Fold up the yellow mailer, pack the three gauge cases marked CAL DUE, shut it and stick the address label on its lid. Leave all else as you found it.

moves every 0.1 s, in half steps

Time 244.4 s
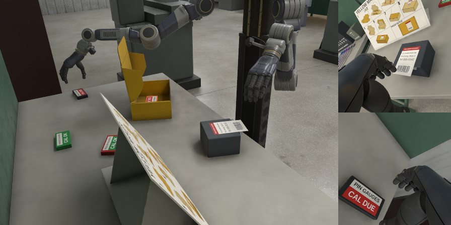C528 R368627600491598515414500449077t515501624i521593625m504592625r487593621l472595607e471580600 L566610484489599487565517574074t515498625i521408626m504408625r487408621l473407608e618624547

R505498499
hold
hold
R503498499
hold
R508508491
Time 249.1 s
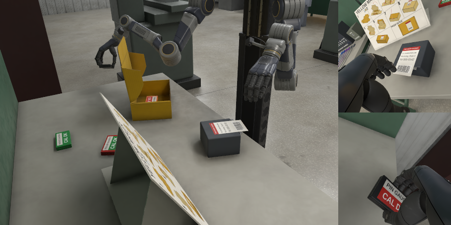C528 R413614612495598479400494495049t516520624i521583625m504583625r487581621l472581609e494597582 L566610483489599487565517574074t515498625i521408626m504408625r487408621l473407608e618624547

R604462512491528499500
R608464493501528503500
R607468479510528503500
R604472463516528505500e629534480
R601476452520526505500e644542507
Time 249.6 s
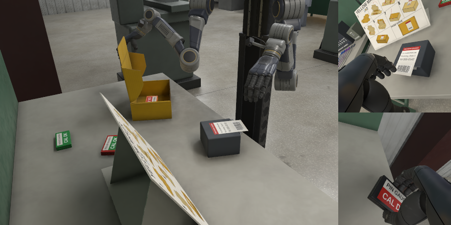C528 R441605610486598484403489521049t516520624i521583625m504583625r487581621l472581609e520605576 L566610483489599487565517575074t515498625i521408626m504408625r487408621l473407608e618624546

R598476450523524504500t499530491m501491499e640544537
R595476451525522505500e624536553
R594478450524522507500e608526558
R595478448524524507500e584518555
R596478447524524507500e561508542
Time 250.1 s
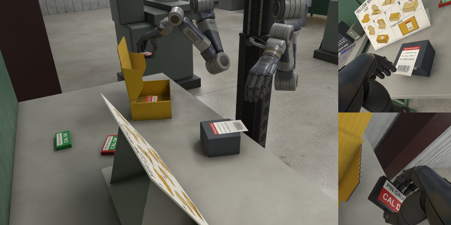C528 R467599597479597510411476538049t514520624i521583625m504583625r487582621l472581609e552614590 L566610483489599487565517575074t515498625i521408626m504408625r487408621l473407608e618624547

R595480444525522505500e558492520
R585490434522516501500e570472494
R569504420518506497500e579454479
R539522412510490490500e556458475
R512536408502478485500e525472473
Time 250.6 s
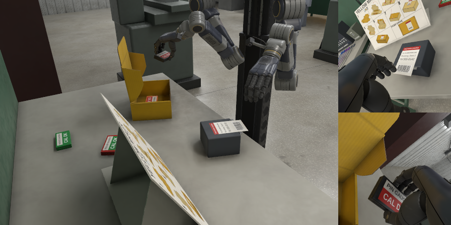C528 R487599579479594529414469541049t514520624i521583625m504583626r487582621l472581609e568608591 L566610483489599487565517574074t515498625i521408626m504408625r487408621l473407608e618624547

R492546410498472480500e504482472
R483550414496470479500t502530491m500490498e496484470
R480548415493470480500e492484470
R480548415493468480500e489484468
R479550416493468480500
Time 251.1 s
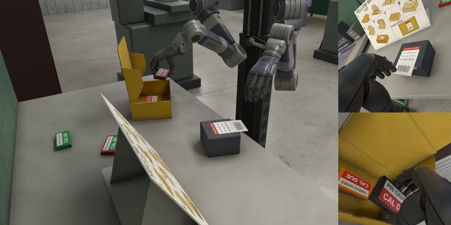C528 R484612554491597522402487516049t514520624i521583625m504583626r487581621l472581609e568603583 L566610483489599487565517574074t515498625i521408626m504408625r487408621l473407608e618624547

R474552420494470483500e472494472
R460554445495476485500
R447558476495482488500
R445552503497490494500
R452544519
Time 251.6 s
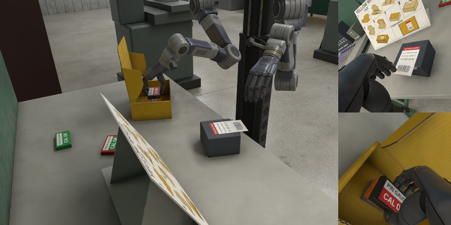C528 R473628541500598518400501497049t514520624i521583625m504583626r487580621l472581609e559603577 L566610483489599487565517574074t515498625i521408626m504408625r487408621l473407608e618624547

R472538516t503530491
R491536508t503527492i499484498m500492498r501496500
R500522504t502520495i499488498m500494498r501498501
R501508503t501514497i499491499m500496499
R501506503t500506499i500496500m500498500r500500501
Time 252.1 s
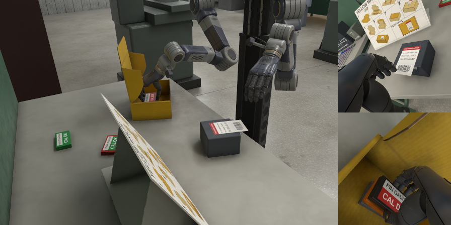C528 R469635543499598518400500497049t515520624i521583625m504584625r487579620l472581609e557606580 L566610483489599487565517575074t515498625i521408626m504408625r487408621l473407608e618624547

R501504503498500499500t499499500i500501500m500501500r500501500l500501500
Rt500498500i500502500m500502500r500503500l500503500
Rt500497500i500503500m500503500r500504501l500504500
Rm500503500r500504501
Rt500494500i500504500m500504500r500507501l500503500
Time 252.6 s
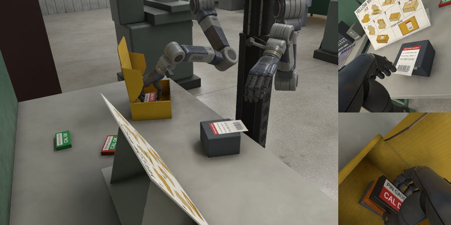C528 R469635543499598518400499497056t515516624i521587625m504587626r487581620l472585609e557606580 L566610483489599487565517575074t515498625i521408626m504408625r487408621l473407608e618624547

Rt500492500i500504500m500503500r500507501
Rr500507501l500502500
Ri500501500r500506501
Ri500497500r500502501l500501500
Rt501502500i500499500
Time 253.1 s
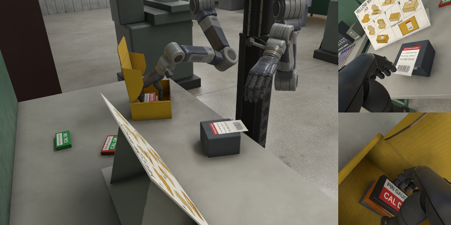C528 R469635543499598518400500497067t515508624i521590625m504590626r487590622l472588609e557606580 L566610483489599487565517574074t515498625i521408626m504408625r487408621l473407608e618624547

Rt501507500i500497500m500498499
Rt500499500i501500500m500500499r500497500
Ri500497500m500496500
hold
hold
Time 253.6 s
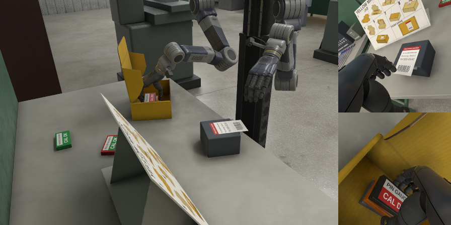C528 R469635543499598518400500497064t515508624i521587625m504587625r487587622l472588609e557606580 L566610483489599487565517574074t515498625i521408626m504408625r487408621l473407608e618624547

hold
hold
R498500503
hold
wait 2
R502480504500498500500
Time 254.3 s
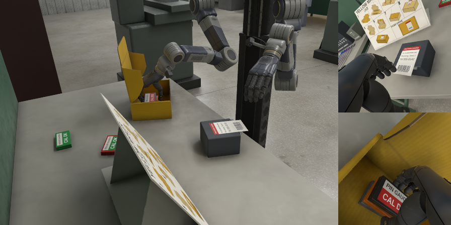C528 R469635543499598518400500497064t515508624i521586625m504586625r487586622l472588609e557606580 L566610483489599487565517575074t515498625i521408626m504408625r487408621l473407608e618624547

R506456506498496499500t500499500i500501500m500501500r500501500l501501500
R509430508497494501500e510478478
R514410512497492501500
R519398515498492499500
R521396519497492498500t500499500
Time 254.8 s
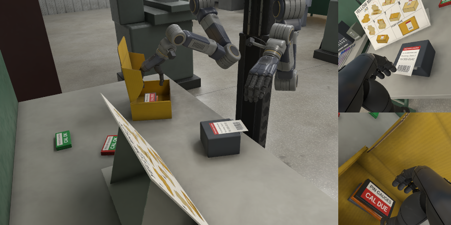C528 R472615546498599516400500491065t515507624i521587625m504587625r487587622l473589609e559601574 L566610483489599487565517574074t515498625i521408626m504408625r487408621l473407608e618624547

R521396524497490498500
R520396530498490499500i500501500m500501500r500501500l500501500e503448458
R513396533498492499500e499440453
R507398536498492499500t500499500i500501500e487436451
R493400540498490499500e473428447
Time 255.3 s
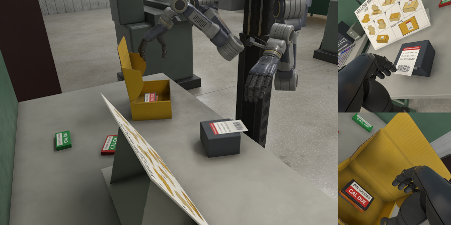C528 R476587553498599513402500482067t515506624i521588625m504588625r487588622l473589609e559586563 L566610483489599487565517574074t515498625i521408626m504408625r487408621l473407608e618624547

R477404544497490498500i500501500m500501500r500501500e458418445
R457414547497492498500e440412449
R440426548498492499500t500499500i500501500l499502499
R423442545498490499500
R412458544498490499500i500501500m500501500r500501500
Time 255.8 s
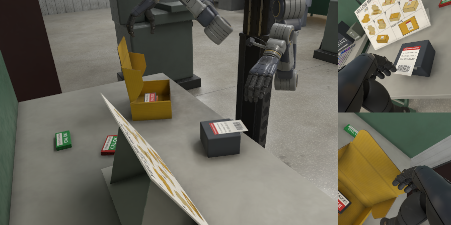C528 R463565564499599510404501473068t514505624i521589626m504588625r487589622l473588609e541564550 L566610483489599487565517574074t515498625i521408626m504408625r487408621l473407608e618623547

R403474543497490501500t501499500
R400490541496492500500m500501500l500504499e409450501
R401506540496492500500t500499500
R402518538497490501500t500499500i500501500m500501500r500501500
R407534541497490501500
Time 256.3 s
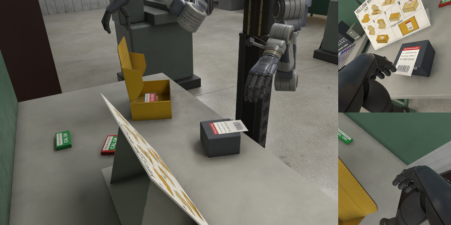C528 R436563575499600508406502465070t515504624i521589626m504589625r487590622l473591609e515551551 L566610483489599487564517575074t515498625i521408626m504408625r487408621l473407608e618624546

R418550542497492501500t500499500l499502499
R441568547497492501500m500501500e448518523
R466582550497492501500t500499500i500501500r500501500e467526518
R507588548495492501500t500499500
R541586545496490500500t500499500m500501500
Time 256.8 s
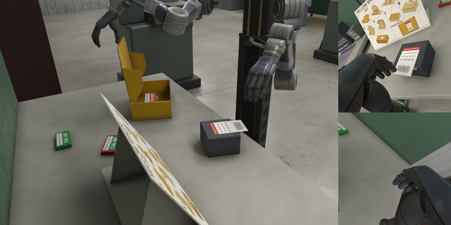C528 R422582587499600504410501457073t515504624i521591626m504591625r487591622l473589609e502556556 L566610483489599487565517574074t515498625i521408626m504408625r487408621l473407608e618623547

R565576540497490501500t500499500
R578564536497492501500t500499500i500501500r500501499l500504499e529538494
R589556533498492499500e536530491
R596550530499490497500
R597542528497490498500
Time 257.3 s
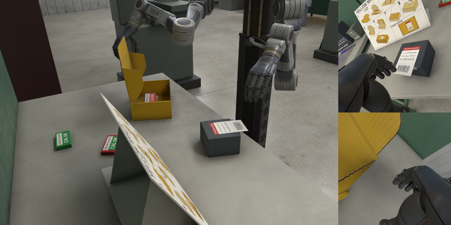C528 R444600597499600502414500449074t515503624i521591626m504591625r487592621l473593608e510567555 L566610483489599487565517575074t515498625i521408626m504408625r487408621l473407608e618624547

R597538528497492498500
R591532523498494496500e530520496
R580526518499494497500e525512496
R555516513
R530508508
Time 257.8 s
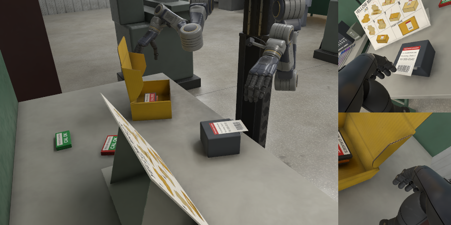C528 R466608602499600501417500444074t515503624i521592626m504591625r487592621l473593608e517573554 L566610483489599487565517575074t515498625i521408626m504408625r487408621l473407608e618624546

R512504503
R503502502
hold
hold
B500501499
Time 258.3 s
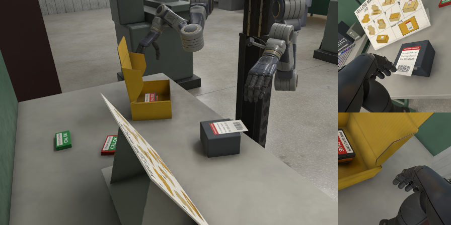C528 R467608603500600501417500444074t515503624i521592626m504591625r487592621l473593608e518573554 L566610483489599487565517574074t515498625i521408626m504408625r487408621l473407608e618624546

B497505492
R502498501 B491512478
B485521462
B480530448
B477536439
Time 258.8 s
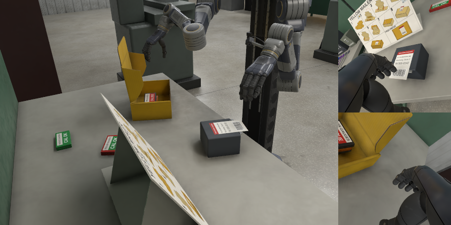C528 R477609615500600501412501453074t515503624i521592626m504591625r487592621l473593608e523573561 L563610485488599488572517567074t515498625i521408626m504408625r487408621l473407608e622624542

B475539433
B474539431
B476538434
B478534441
B482528451
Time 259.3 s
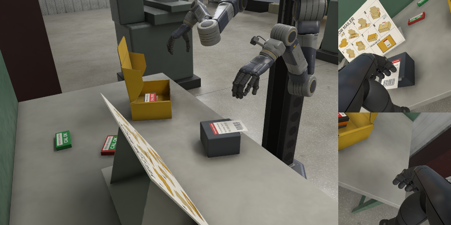C528 R508608636500600500403500476074t515503624i521592626m504591625r487592621l473593608e539573573 L559610490485599492586517547074t515498625i521408626m504408625r487408621l473407608e630624530

B486520464
B492511480
hold
hold
hold
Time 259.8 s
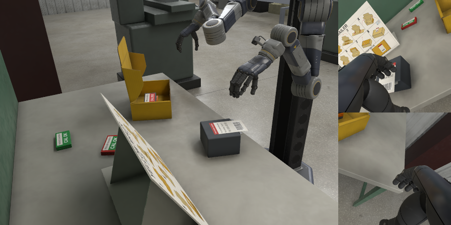C528 R517608641500600500401500483074t515503624i521592626m504591625r487592621l473593608e543573576 L558610491485599493590517541074t515498625i521408626m504408625r487408621l473407608e631624527

hold
hold
hold
hold
hold
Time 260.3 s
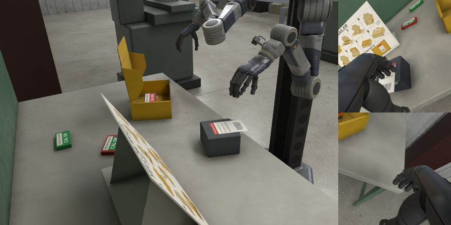C528 R517608641500600501401500483074t515503624i521592626m504591625r487592621l473593608e543573576 L558610491485599493590517541074t515498625i521408626m504408625r487408621l473407608e631624527

R482498499 L483500509499502502500t500501500i500499500m500499500r500499500l500499500
R461494496i500499500 L463502516500504504500t500503500i500498500m500498500r500498500l500498499
R432492493501500503500 L439504522500512512500
R411490490500500504500t500501500i500501500r501499500l500499500e499484495 L418506529502518520500t500503500i500497500m500497500r500497500l499496499
R401486487498502508500i500499500m500499500e494476494 L408506535502520524500
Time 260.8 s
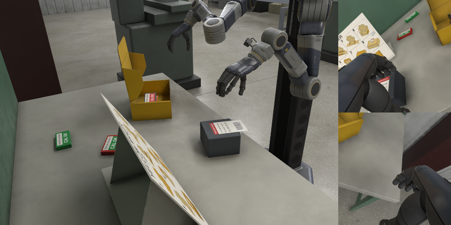C528 R503607639499600500401499483074t515503624i521591626m504591625r487592621l473593608e543571575 L544611495476597495591524534080t515501624i521406626m504406625r487406622l473406607e630623525

R398484485498502511500i500501500m499500500r500498500e494482499 L404504539500522528500t500503500i500497500m500497500r500497500l499496498
R396482484500502512500t500506500i500498500m500499500e492484502 L404504542500524528500
R397480482500502512500t500502500i500498500m500498500l500499501 L406502543500524528500t500503500i500497500m500497500r500497500l500498499
R398478480500502512500t500505500 L407500545502524529500l500498499
R400478477498502511500t500499500i500498500m500498500r500499500e486488508 L407498548502522529500t500503500i500497500m500497500r500497500l500497499
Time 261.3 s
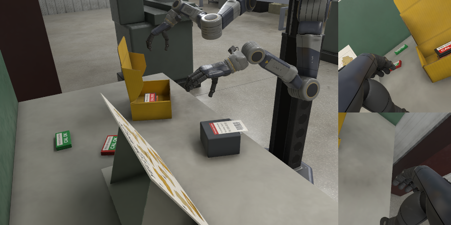C528 R474602633491600499402491485068t515507624i521589626m504589625r487590621l473592608e540567576 L517612507453588504588546514088t514505624i521401626m504402625r487401622l472402605e626623521

R399476474497502512500e482482511 L411496555500522528500
R401472471497502512500t500499500m500499500r500498500l500499500e481484512 L417492563500524528500t501503500i500498500m500497500r500497500l500498499
R404468465500502512500m500499500e484486512 L430486573502524529500
R409464461500500512500t500501500l500499500e484482512 L443482583503522527500t500502499i500498499m500497500r500497500l500498499
R417458452497500512500i500499500m500499500e489482507 L448482590503522527500
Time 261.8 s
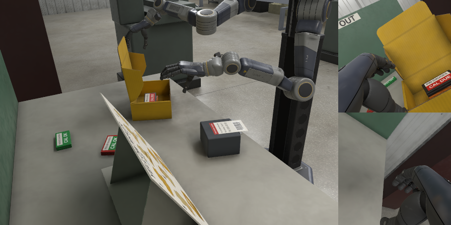C528 R447595624482598498403482486067t515506624i521588626m504588625r487588621l473590609e535561579 L495609525436575517575565497095t515508624i521398625m504398625r487398622l472399604e618620514

R428456449497502512500i500501500r500499500l500499501e494484503 L452486588501522526500t500503499i500497499m500497500r500497500l500497498
R455466458499502509500t500505500i500498500m500499500e498488499 L464492558501516519500
R484478472t500501500m500499500 L477496528500510512500
R496484479500500504500 L484498516500506507500
R498484483t500498500 L487498515500504507500
